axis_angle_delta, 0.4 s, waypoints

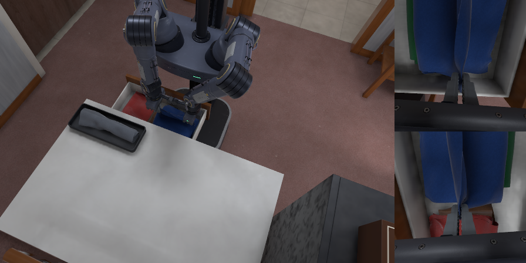R 302 -88 753, -5 5 -100, 100 -1 -5, 4. L 303 85 754, -5 -5 -100, -100 1 5, 6. Base. Camera 956 310 1940, -45 -13 -88, -36 93 5

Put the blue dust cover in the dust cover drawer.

right position: -2.6 0.0 -3.2; rotation: 0.03 1.00 -0.01 6.0; gripper: 0.6
left position: -2.6 0.1 -3.2; rotation: 0.00 1.00 0.00 6.3; gripper: 0.7
base: 0.0 -0.1 0.0
